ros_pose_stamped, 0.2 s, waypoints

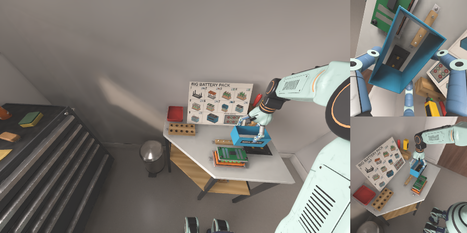R 461 -157 180, 1 0 -100, 100 1 1, 93, tips 0 -63 147, 44 26 147, -43 26 147. Base. Camera 54 215 682, 69 5 -72, 7 -100 0
pose: {position: {x: 0.4612, y: -0.1565, z: 0.1800}, orientation: {x: 0.705, y: 0.709, z: 0.001, w: 0.004}}
gripper: {position: 0.0934}
thumb: {thumb_x: 0.0000, thumb_y: -0.0631, thumb_z: 0.1465}
index: {index_x: 0.0436, index_y: 0.0263, index_z: 0.1465}
middle: {middle_x: -0.0427, middle_y: 0.0260, middle_z: 0.1465}
base: {forward: 0.0000, left: 0.0000, turn_left: 0.000}

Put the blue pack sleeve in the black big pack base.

pose: {position: {x: 0.4287, y: -0.1187, z: 0.1815}, orientation: {x: 0.705, y: 0.709, z: 0.001, w: -0.001}}
gripper: {position: 0.0780}
thumb: {thumb_x: 0.0000, thumb_y: -0.0509, thumb_z: 0.1473}
index: {index_x: 0.0417, index_y: 0.0178, index_z: 0.1458}
middle: {middle_x: -0.0399, middle_y: 0.0172, middle_z: 0.1461}
